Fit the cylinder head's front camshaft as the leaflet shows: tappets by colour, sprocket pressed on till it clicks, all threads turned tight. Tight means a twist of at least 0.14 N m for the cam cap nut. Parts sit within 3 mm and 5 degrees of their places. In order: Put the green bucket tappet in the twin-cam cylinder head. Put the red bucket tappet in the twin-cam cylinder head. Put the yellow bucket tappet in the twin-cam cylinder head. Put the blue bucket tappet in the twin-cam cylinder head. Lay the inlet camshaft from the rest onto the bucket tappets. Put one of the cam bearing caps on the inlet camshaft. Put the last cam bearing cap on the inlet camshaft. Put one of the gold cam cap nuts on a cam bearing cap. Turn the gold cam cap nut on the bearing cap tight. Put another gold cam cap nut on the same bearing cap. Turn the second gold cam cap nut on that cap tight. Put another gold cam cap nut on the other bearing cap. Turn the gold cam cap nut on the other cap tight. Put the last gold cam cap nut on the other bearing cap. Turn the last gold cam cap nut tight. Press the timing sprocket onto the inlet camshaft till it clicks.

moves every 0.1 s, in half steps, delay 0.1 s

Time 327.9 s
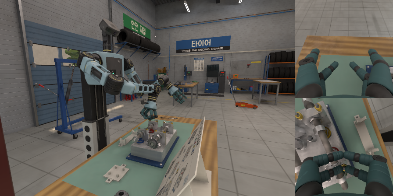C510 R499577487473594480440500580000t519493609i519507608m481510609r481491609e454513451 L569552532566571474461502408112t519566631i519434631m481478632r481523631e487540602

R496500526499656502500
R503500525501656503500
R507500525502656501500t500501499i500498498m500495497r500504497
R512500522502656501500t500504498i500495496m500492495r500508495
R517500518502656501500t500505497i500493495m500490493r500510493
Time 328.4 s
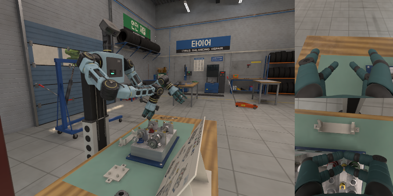C510 R498577493470594515544500590000t519493608i519507608m481510609r481490609e447521450 L569552532565571473461502408112t519566631i519434631m481478632r481523631e487540602

R521500513502654501500t500502499i500497498m500494496r500506496e437532480
R523502507502654501500t500499500i500501500m500497498r500503498
R523500501502654501500
R523500497502654501500t500499500i500501500
R523500490502654501500t500501500i500499500
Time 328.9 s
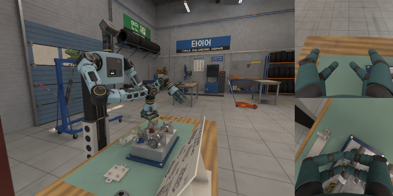C510 R503577496499594533600500502000t519493608i519507608m481510609r481490609e434528446 L569552532565571473461502408112t519566631i519434631m481478632r481523631e487539602

R521500487503654499500t500503499i500496498m500494496r500506496
R518500482501654498500t500505497i500493495m500491493r500510493
R513502479501654498500t500504497i500494496m500492494r500509494
R508500475501656498500t500499500i500499500m500497498r500504498
R502502473500656500500i500501501m500498499e493540570
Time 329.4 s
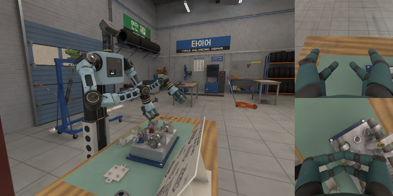C510 R508577493529594516549500413000t519494607i519506607m481509609r481490609e424536451 L569552532565571474461502408112t519566631i519434631m481478632r481523631e487539602

R498502473500656500500e506536580
R495500476500630500500i500501500
R495500485498582499500t500501500i500499499m500496498r500505498
R497500492498538499500t500504498i500495496m500493495r500508495
Rt500505497i500492495m500490493r500511493
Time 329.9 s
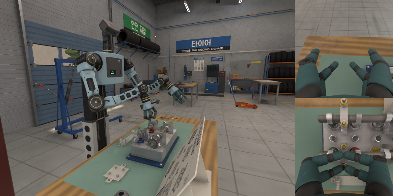C510 R509577488530594486455501411000t519493608i519507608m481509609r481490609e424543465 L569552532565571474461502408112t519566631i519434631m481478632r481523631e487540602

Rt500504497i500495496m500492494r500509494
Rt500499500i500500501m500497498r500504498
Ri500502501r500503499
Rt500496501i500504501m500499499r500501499
R498498499t500494501i500507501m500503500r500498500
R498494499t500492501i500508501m500505500r500495500
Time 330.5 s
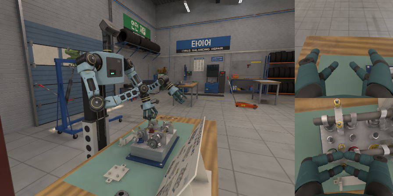C510 R509577487530594483450500413000t519492608i519508608m481509609r481490609e424543466 L569552532565571473461502408112t519566631i519434631m481478632r481523631e487540602

R496490498500490500500m500506500r500495500
R491492496502450505500
R486496492504404512500t500499500m500502500
R486500488501368518500e502462416
R487500484500352522500
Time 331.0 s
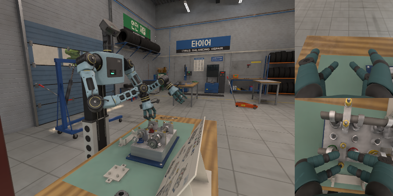C510 R507576487529595493479499402014t519485609i519515609m481515609r481484610e423542462 L569552532565571473461502408112t519566631i519434631m481478632r481523631e487540602

R491500481495348522500
R495500481492346520500r500505497
R501498487489346517500r500502499
R504498491486346514500
R509498495483346510500
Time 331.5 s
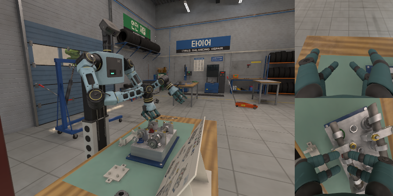C510 R506577484511599510576499435015t519485609i519515609m481515609r481485609e429532449 L569552532565571474461502408112t519566631i519434631m481478632r481523631e487539602

R509498499480346507500
R512500503478346502500
R512500507477348497500
R510500513480348492500
R508498518482348486500e521466485
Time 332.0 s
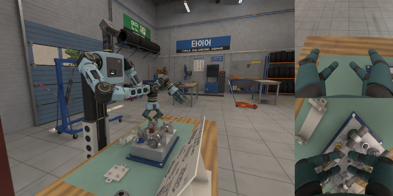C510 R509577484501600500593499538015t519485609i519515609m481515609r481485609e441524447 L569552532565571474461502408112t519566631i519434631m481478632r481523631e487539602

R503498523485346483500e510468476
R502500527489346480500
R497500529492346477500
R492500531497348477500
R485500531501348481500
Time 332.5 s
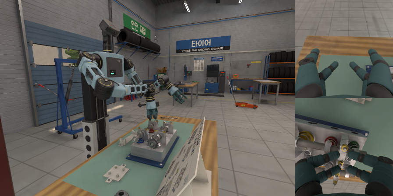C510 R510577489516599499509499600015t519485609i519515609m481515609r481485609e443518442 L569552532565571473461502408112t519566631i519434631m481478632r481523631e487540602

R482500527504346484500
R479500524506346492500
R477500519504346495500
R477500514503346497500
R477500510501352498500
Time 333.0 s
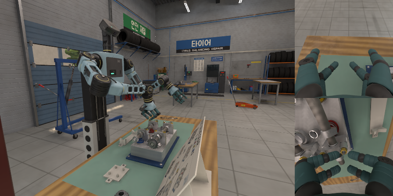C510 R506578495513597520416500554015t519485609i519515609m481515609r481485609e440513437 L569552532565571474461502408112t519566631i519434631m481478632r481523631e487540602

R482500508501392498500
hold
R493498501500478500500
hold
hold
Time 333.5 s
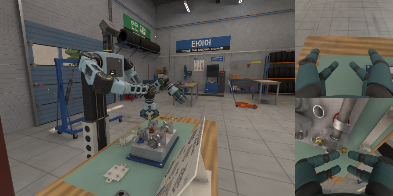C510 R503578496500597524400500499015t519485609i519515609m481515609r481485609e443510437 L569552532565571474461502408112t519566631i519434631m481478632r481523631e487540602

hold
R500500500t500505500i500495500m500495500r500505500
R499502502
Rt500505500i500495500m500495500
R497502501500508500500t500505500i500495500m500495500r500505500
R505502498500548500500t500505500i500495500m500495500r500505500
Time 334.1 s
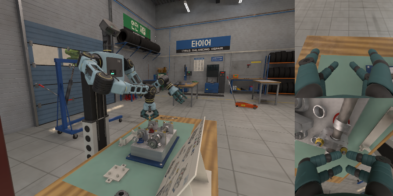C510 R503578496500597524400500499006t519489609i519511609m481511609r481489609e443510438 L569552532565571474461502408112t519566631i519434631m481478632r481523631e487540602

R513502495500594500500t500505500i500499500m500495500r500505500
R516502492500632500500t500501499i500499499m500499500r500501500e479514493
R518504488502648501500t500507493i500488490m500491492r500509492
R516504483502652501500t500513487i500480480m500483482r500517482
R511502479503654499500t500517482i500476472m500479474r500521474
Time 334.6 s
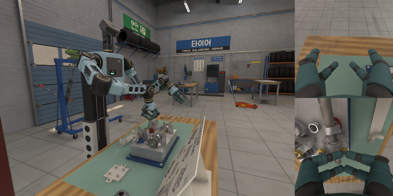C510 R507578495514597519418500557003t519491609i519510609m481506609r481493609e441512437 L569552532565571474461502408112t519566631i519434631m481478632r481523631e487540602

R507502477501654498500t500517483i500476473m500480477r500520477
R502502475501654498500r500519479
R495502474500654500500m500481479
R491502475500654500500
R486502477500656500500
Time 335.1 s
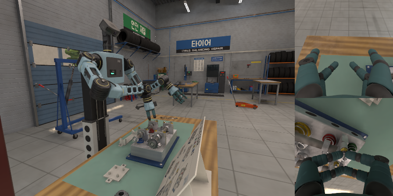C510 R509578490524597498510500599003t519491609i519510609m481504606r481496606e439519440 L569552532565571474461502408112t519566631i519434631m481478632r481523631e487540602

R482502480500656500500
R478502485500656500500
R475502487500654500500e511534552
R473502493500654500500
R473502498499654502500
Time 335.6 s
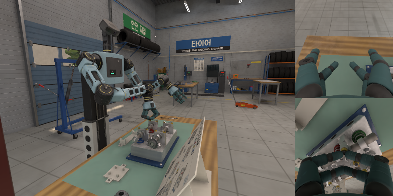C510 R505578485509597478593500537003t519491609i519510609m481504606r481496606e440527450 L569552532566571474461502408112t519566631i519434631m481478632r481523631e487540602

R472502504499654502500
R475502507499646502500
R482502508497606501500
R488502504497560501500
hold
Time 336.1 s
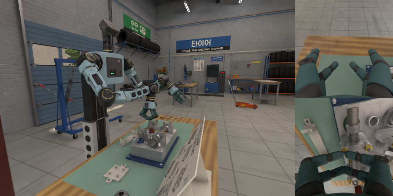C510 R500578486486597481580500440003t519491609i519510609m481504606r481496606e441533461 L569552532565571474461502408112t519566631i519434631m481478632r481523631e487540602

hold
hold
hold
hold
R496502500500520500500
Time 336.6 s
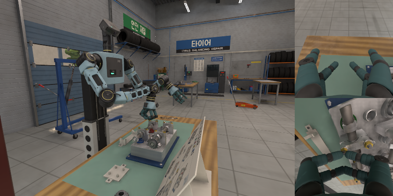C510 R500578486484597482574500433003t519491609i519510609m481504606r481496606e441534462 L569552532565571473461502408112t519566631i519434631m481478632r481523631e487540602

R492502503500540500500e501502509
R491502505500558500500e501500507
R491502507502562501500e504498502
R492502508500564500500e502498501
R492502508500564500500e502500501
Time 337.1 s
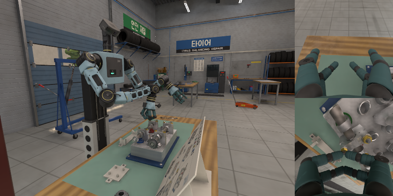C510 R499578488480597488550500414003t519491609i519510609m481504606r481496606e441534463 L569552532565571474461502408112t519566631i519434631m481478632r481523631e487539602

R492502508499566502500e500502504
R494502508501566503500e497506507
R494502508501566503500e496508509
R496502509500564500500e494506504
R496502509500564500500e496500494
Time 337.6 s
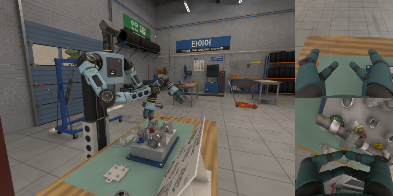C510 R498578490476597498507500400003t519491609i519510609m481504606r481496606e440535464 L569552532565571473461502408112t519566631i519434631m481478632r481523631e487540602

R498502510500564500500e498494484
R498502510500566500500e498490478
R499502508500562500500e497494481
R500502506500546500500
hold
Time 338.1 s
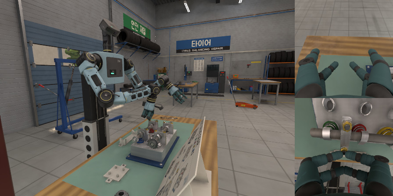C510 R498578492478597508464500407003t519491609i519510609m481504606r481496606e439534461 L569552532565571474461502408112t519566631i519434631m481478632r481523631e487539602

hold
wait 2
Rt500514488i500479481m500484485r500516486
Rt500505496i500492494m500494495r500506495
Rt500499500i500501500m500501500r500499500
Rt500496500i500504500m500503500r500497500
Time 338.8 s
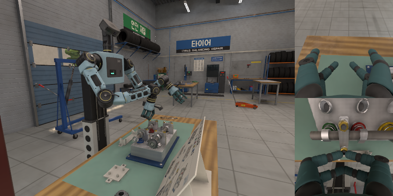C510 R499578493479597510458500409003t519491609i519510609m481505607r481495606e439534461 L569552532565571474461502408112t519566631i519434631m481478632r481523631e487540602

R496500498t500494500i500506500m500505499r500495499
Rt500490500i500511500m500510501r500490501
Rt500493500i500506500
Rt500497500i500503500m500508502r500492502
hold
